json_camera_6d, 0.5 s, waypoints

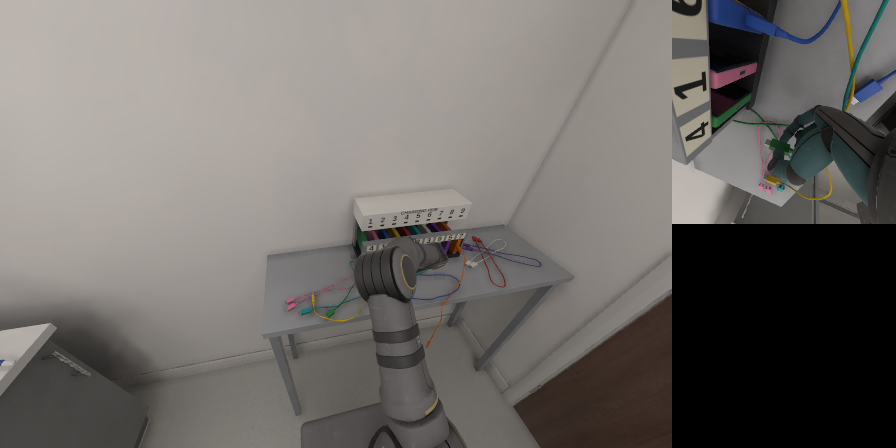R 112 165 753, -96 -3 29, 13 84 52, 3, tips 15 27 91, 16 48 92, 6 38 52. Base. Camera 1503, 0 -81 -59
{"arm": {"position": [0.112, 0.165, 0.753], "rotation": [0.261, -0.537, 0.802, 0.127, 0.843, 0.523], "gripper": 0.003, "thumb": [0.015, 0.027, 0.091], "index": [0.016, 0.048, 0.092], "middle": [0.006, 0.038, 0.052]}, "base": [0.000, 0.000, 0.000]}

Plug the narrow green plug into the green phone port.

{"arm": {"position": [0.136, 0.168, 0.769], "rotation": [0.314, -0.464, 0.828, 0.051, 0.879, 0.473], "gripper": 0.000, "thumb": [0.016, 0.035, 0.087], "index": [0.017, 0.040, 0.087], "middle": [0.006, 0.038, 0.052]}, "base": [0.000, 0.000, 0.000]}
